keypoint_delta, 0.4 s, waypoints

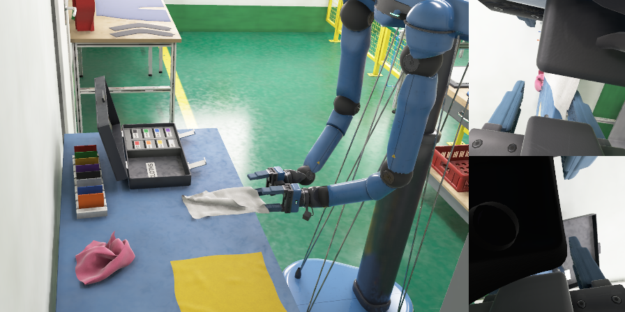R 146 1080 1674, -93 2 -38, -2 -100 0, 60. L 191 1079 1586, -98 1 -18, 1 100 0, 61. Base. Camera 1102, 4 50 87, 100 -8 0

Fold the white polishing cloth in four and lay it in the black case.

R500509500499487500500515501 L500509500500490500499511500 B500500500
